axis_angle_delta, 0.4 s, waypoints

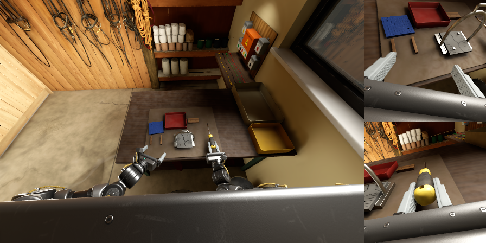R 462 -212 55, 99 3 -11, 4 -100 2, 32. L 402 143 115, 74 -34 -57, -42 -91 0, 110. Base. Head -2 55. Camera 121 -3 818, 57 -2 -82, -4 -100 0

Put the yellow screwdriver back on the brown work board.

right position: -0.6 -0.1 -3.0; rotation: 0.58 -0.11 -0.80 2.8; gripper: 0.0
left position: 0.1 0.0 0.0
base: 0.0 0.0 0.0
